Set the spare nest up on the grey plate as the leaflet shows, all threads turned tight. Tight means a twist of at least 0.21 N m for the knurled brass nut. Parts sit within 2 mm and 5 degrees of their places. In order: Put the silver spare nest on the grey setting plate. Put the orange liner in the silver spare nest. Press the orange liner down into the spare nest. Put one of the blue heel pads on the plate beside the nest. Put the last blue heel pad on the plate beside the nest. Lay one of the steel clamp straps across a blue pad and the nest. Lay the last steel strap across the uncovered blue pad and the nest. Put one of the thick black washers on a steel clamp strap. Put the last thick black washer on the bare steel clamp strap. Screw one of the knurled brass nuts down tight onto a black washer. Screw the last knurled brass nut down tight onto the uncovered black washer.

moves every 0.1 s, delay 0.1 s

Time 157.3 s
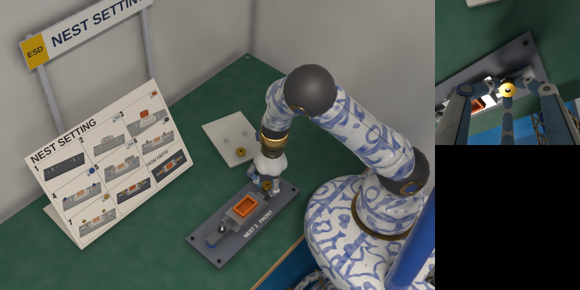C549 R536787465500600500597500478032t500476646i521512647m480512647e542655421

R501499500500496500500m498501500
R501499501500478500500t500499500m498501500
R500500501500458500500t500499500e505494510
R500500501501447500500
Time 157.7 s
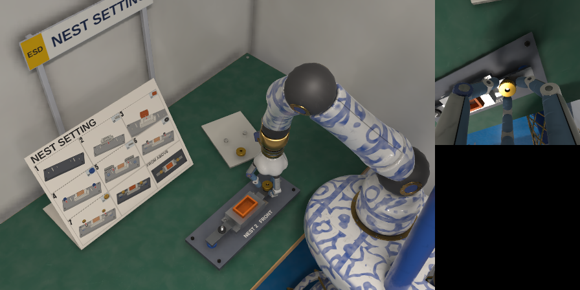C549 R536787465500600500600500508036t500474646i523513647m477513647e543654424

R500500500501445500500t500499500
R500499500500445500500
R500499500500445500500
R500500500501445500500
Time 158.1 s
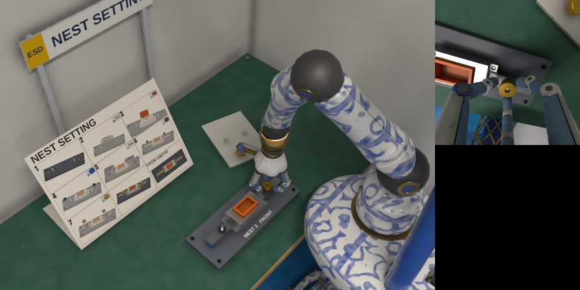C549 R536787465501600500572500570036t500474646i523513647m477513647e547651431

R500500500501445500500
R500500500500445500500
R500500500500446500500
R500500501501445500500
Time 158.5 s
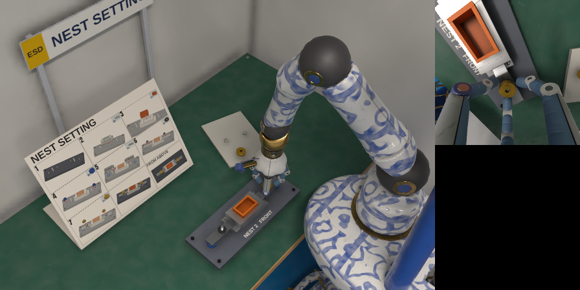C549 R536787465500600500500500600036t500474646i523513647m477513647e551648438

R500499500501445500500
R500499500500446499500
R500500500500445499500
R500500500501445499500
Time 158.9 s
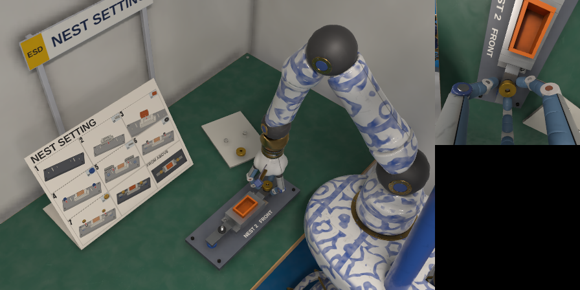C549 R536787465500600500422500563036t500473646i523513647m477513647e555647443

R500500500501446500500
R500500500500446500500
R500500500500446499500
R500500500501446499500
